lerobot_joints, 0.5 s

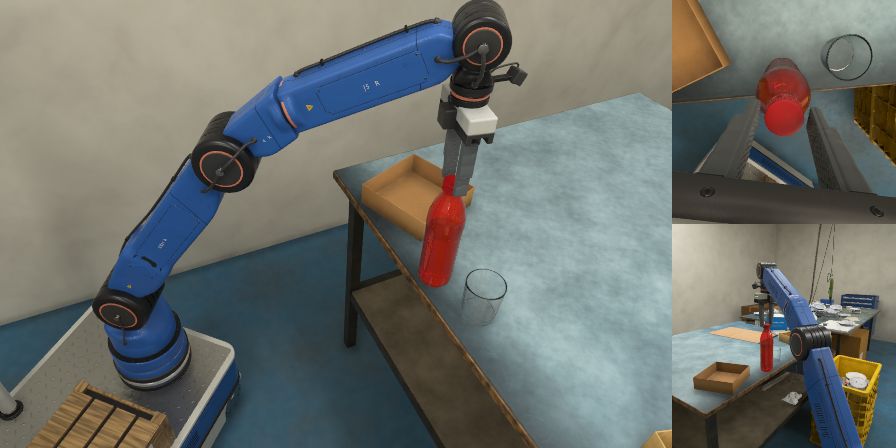R joints 76 30 34 0 114 162, 449 -802 271, 0 -3 -100, -85 -52 1, 49. Camera -344 -860 856, 69 25 -68, 36 -93 1
{"j1.pos": 76.2, "j2.pos": 29.8, "j3.pos": 34.1, "j4.pos": -0.3, "j5.pos": 114.3, "j6.pos": 162.0, "grip.pos": 38}

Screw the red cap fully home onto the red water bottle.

{"j1.pos": 76.3, "j2.pos": 29.5, "j3.pos": 32.7, "j4.pos": 0.0, "j5.pos": 113.9, "j6.pos": 105.3, "grip.pos": 17}
